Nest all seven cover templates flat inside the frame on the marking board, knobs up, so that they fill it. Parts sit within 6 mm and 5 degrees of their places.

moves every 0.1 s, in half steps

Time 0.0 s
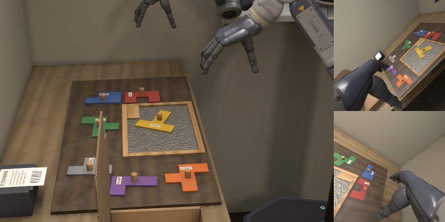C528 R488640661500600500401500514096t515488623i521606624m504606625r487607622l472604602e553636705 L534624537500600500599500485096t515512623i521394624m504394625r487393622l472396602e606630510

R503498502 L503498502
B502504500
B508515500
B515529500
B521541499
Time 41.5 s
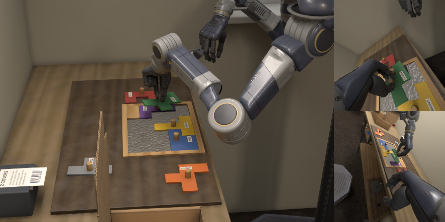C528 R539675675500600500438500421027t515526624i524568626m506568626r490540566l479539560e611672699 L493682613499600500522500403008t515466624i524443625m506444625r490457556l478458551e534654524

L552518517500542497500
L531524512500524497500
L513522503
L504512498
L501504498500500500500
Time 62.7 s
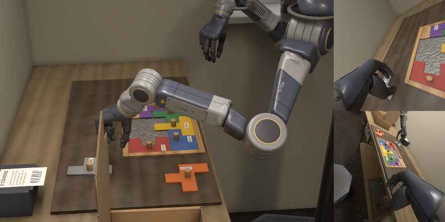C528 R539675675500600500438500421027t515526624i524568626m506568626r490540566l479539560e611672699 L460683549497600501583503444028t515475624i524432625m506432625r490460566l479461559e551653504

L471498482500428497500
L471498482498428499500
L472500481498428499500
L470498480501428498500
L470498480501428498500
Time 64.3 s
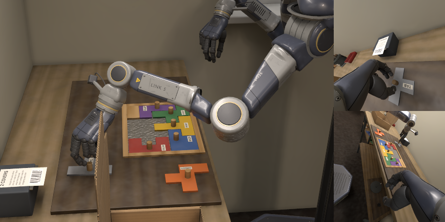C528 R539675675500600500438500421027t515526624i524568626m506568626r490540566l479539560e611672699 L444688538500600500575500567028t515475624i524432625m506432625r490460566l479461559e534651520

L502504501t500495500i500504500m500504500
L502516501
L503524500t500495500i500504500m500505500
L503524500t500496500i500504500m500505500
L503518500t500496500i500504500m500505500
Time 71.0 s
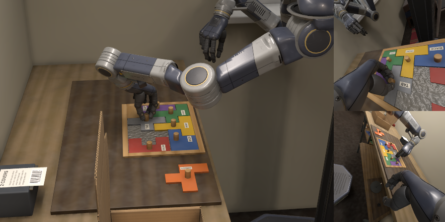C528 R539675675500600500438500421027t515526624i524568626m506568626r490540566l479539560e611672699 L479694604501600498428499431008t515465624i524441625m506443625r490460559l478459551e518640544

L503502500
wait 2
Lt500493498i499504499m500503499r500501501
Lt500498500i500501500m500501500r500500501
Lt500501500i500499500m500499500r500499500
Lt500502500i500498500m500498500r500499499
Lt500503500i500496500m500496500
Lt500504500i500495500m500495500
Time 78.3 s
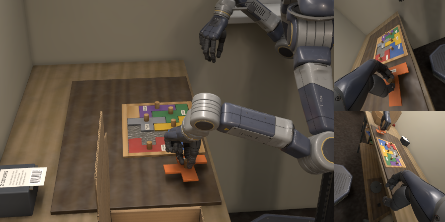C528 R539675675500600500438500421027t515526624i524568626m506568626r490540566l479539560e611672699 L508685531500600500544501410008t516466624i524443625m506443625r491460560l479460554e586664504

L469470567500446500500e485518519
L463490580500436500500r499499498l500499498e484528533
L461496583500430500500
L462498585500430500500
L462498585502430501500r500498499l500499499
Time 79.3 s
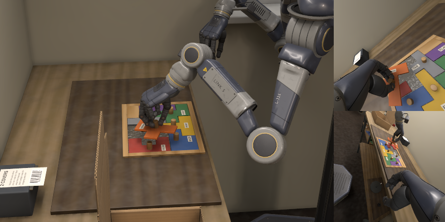C528 R539675675500600500438500421027t515526624i524568626m506568626r490540566l479539560e611672699 L487681572501600500600499504008t515466624i524443625m506443625r490458556l478458551e554670524

L472510562500448503500
L481518544500466503500
L493522520502484501500
L499518504
L503508500500500500500
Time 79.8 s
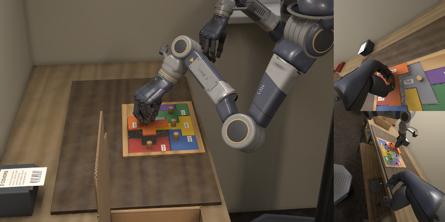C528 R539675676500600500438500421027t515526624i524568626m506568626r490540566l479539560e611672699 L482686584499600501593500538008t515466624i524443625m506443625r490458556l478458551e545669533

hold
L501498498500500500500
hold
Li499506498r499501502
hold
hold
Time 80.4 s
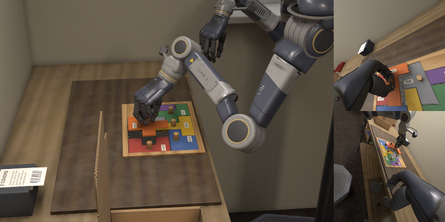C528 R539675675500600500438500421027t515526624i524568626m506568626r490540566l479539560e611672699 L482686584499600500593500538008t515466624i524443625m506443625r490459558l478458551e545669534

Lr500501501
Lr500501501
hold
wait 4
L501502498502498504500
L501506498502498507500
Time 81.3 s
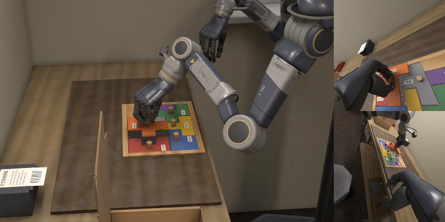C528 R539675675500600500438500421027t515526624i524568626m506568626r490540566l479539560e611672699 L481687584498600501592502538008t515466624i524443625m506443625r490460558l478458551e545669533

L503512500502498507500
L502518501501498506500
L501520498
L501518498
L501516498
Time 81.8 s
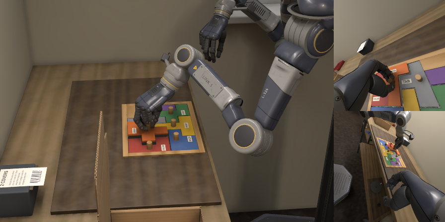C528 R539675675500600500438500421027t515526624i524568626m506568626r490540566l479539560e611672699 L481691584495600501592504539008t515466624i524443625m506443625r490460558l478458551e550672533

L501512498e504500495
L503508500
L501508498
L501508498
L503506500
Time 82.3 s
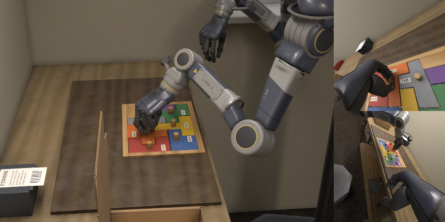C528 R539675675500600500438500421027t515526624i524568626m506568626r490540566l479539560e611672699 L481694584495600501592504539008t515466624i524443625m506443625r490460558l478458551e551672533

L503502500
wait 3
Lt500494499i499504499m500503499r500501501
Lt500498500i500501500m500501500r500500501
Lt500501500i500499500m500499500r500499500
Lt500502500i500498500m500498500r500499499
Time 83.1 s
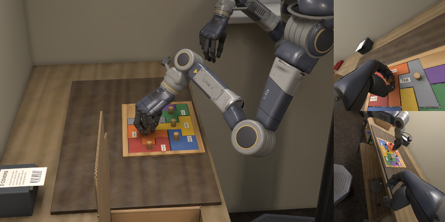C528 R539675675500600500438500421027t515526624i524568626m506568626r490540566l479539560e611672699 L481694584495600502592504539010t515468624i524442626m506442625r490460559l478458551e551673533

Lt500503500i500497500m500497500
Lt500504500i500496500m500496500
Lt500512500i500486500m500487500r500500502l501502502
Lt500519500i500480500m500480500l500501503
Lt500518500i499480500m500480500r500499504l500502506
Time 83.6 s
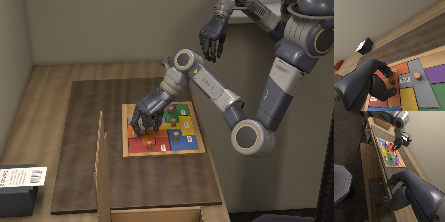C528 R539675675500600500438500421027t515526624i524568626m506568626r490540566l479539560e611672699 L481694584495600501592504539044t515483625i524424626m506425625r490459560l478460554e551673533

Lt500511500m500487500r500500504
Lr500500504l500500503
Ll501500502
Lr500500502
hold
Ll500500501
hold
L501496498
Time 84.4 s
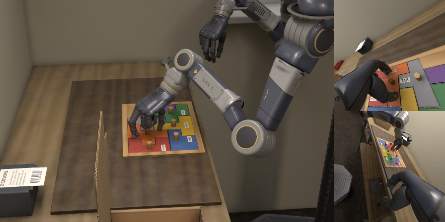C528 R539675675500600500438500421027t515526624i524568626m506568626r490540566l479539560e611672699 L481694584495600501592504539060t515491624i523416626m506416625r490459566l478461559e551673533

L501482498
L501464498
L502438497500502500500
L503414490500506500500e457470490
L506406476501512498500e460464479
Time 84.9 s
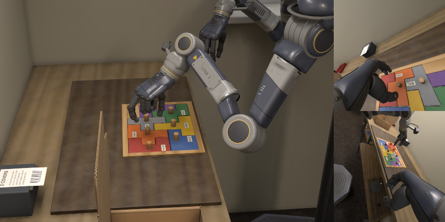C528 R539675675500600499438500421027t515526624i524568626m506568626r490540566l479539560e611672699 L482679582495600502593504536060t515491624i523416626m506416625r490459566l478461559e545669532

L508408460500518497500e472466471
L511418443500528497500e493472457
L512430429500538497500
L513448414497544498500
L514464410497546498500
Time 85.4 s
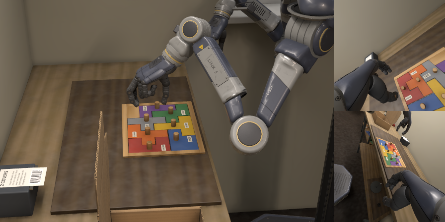C528 R539675675500600500438500421027t515526624i524568626m506568626r490540566l479539560e611672699 L484660564498600501600502505060t515491624i523416626m506416625r490459566l478461559e545662520

L514480420497542498500
L511488433497534498500
L508496453498524499500
L505498471500516500500
L505500486
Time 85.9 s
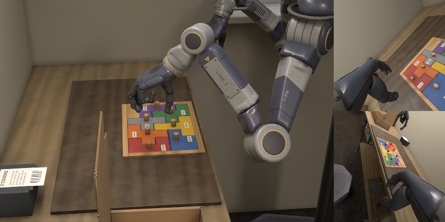C528 R539675675500600500438500421027t515526624i524568626m506568626r490540566l479539560e611672699 L486658551499600501598501481060t515491624i523416626m506416625r490459566l478461559e555663512

L504500495498502499500
hold
L502498501500500500500
hold
hold
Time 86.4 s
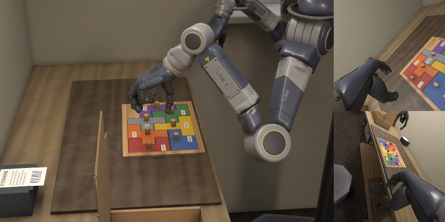C528 R539675675500600500438500421027t515526624i524568626m506568626r490540566l479539560e611672699 L486658550500600500598500480060t515491624i523416626m506416625r490459566l478461559e555663511

hold
hold
hold
hold
hold
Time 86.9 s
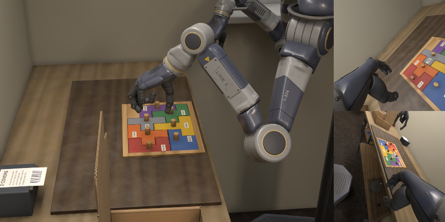C528 R539675675500600500438500421027t515526624i524568626m506568626r490540566l479539560e611672699 L486658550500600500598500480060t515491624i523416626m506416625r490459566l478461559e555663511

done
